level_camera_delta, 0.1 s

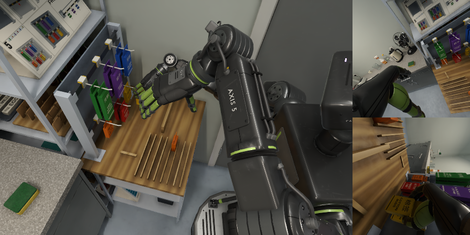R -147 897 815, -70 69 17, -25 -1 -97, 47, tips 15 16 125, 22 77 126, 4 78 125, -12 71 122, -28 74 110. L 2 462 371, 0 100 0, 100 0 -2, 96, tips 15 12 123, 21 -106 124, 4 -106 125, -13 -107 122, -28 -104 102. Base. Camera 1044, 3 80 59, 100 -4 0

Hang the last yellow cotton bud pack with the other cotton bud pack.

R485504504500500500485t501511498i500492499m500496499r500500500l500500500 L500500500 B500500500
